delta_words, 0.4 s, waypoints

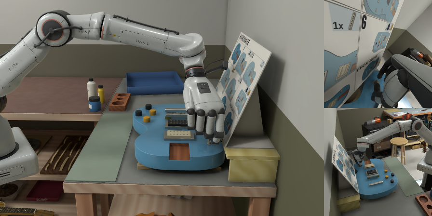R 142 438 883, 0 100 0, 23 0 -97, 8, tips 24 46 155, 25 87 156, 9 62 96, -14 58 83, -32 59 76. Base. Camera 512, 0 35 94, 100 0 0

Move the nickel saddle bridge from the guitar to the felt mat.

R up 23 open 7t500493500i499507500m500499509r500499508l502497507 B500500500
